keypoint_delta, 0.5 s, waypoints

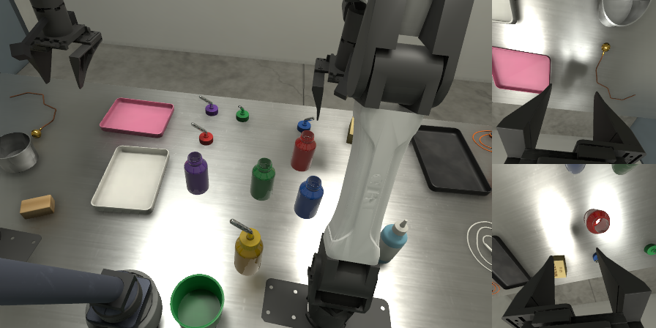R 203 410 501, 1 100 -5, -98 2 21, 75. L -379 416 601, -1 100 -1, -98 0 17, 75. Camera 527, 3 74 67, 100 -4 0

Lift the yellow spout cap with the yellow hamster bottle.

L523487498504500516502500504
